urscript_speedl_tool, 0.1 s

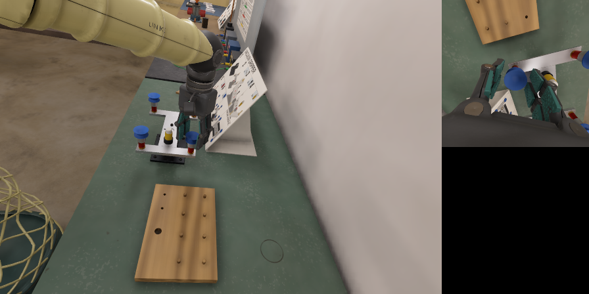R -11 393 522, -1 100 0, -88 -1 47, 52. Camera 1390, 11 62 77, 99 -17 0

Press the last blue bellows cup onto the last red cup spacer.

speedl(in_tool([-0.001, 0.000, -0.126, 0.00, 0.00, 0.00]), a=5)
rq_move(138)
